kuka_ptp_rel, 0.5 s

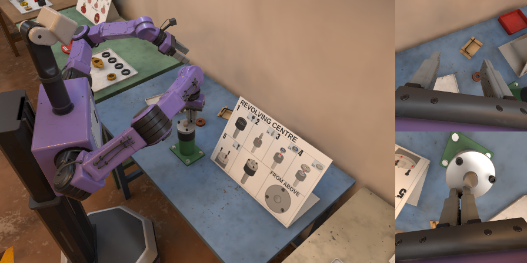R joints 126 3 61 80 106 89 154, 488 43 977, 0 0 -100, -88 47 0, 8. L joints 138 84 66 124 61 75 11, 529 314 1102, 75 -15 -65, -19 -98 0, 68. Torso joints 681. Base. Camera 282 -899 1883, 17 68 -71, 97 -25 -1

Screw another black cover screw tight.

R: PTP_REL {A1 0.00, A2 0.01, A3 -0.02, A4 -0.02, A5 0.01, A6 0.07, A7 0.00}
R: GRIP(23.5)
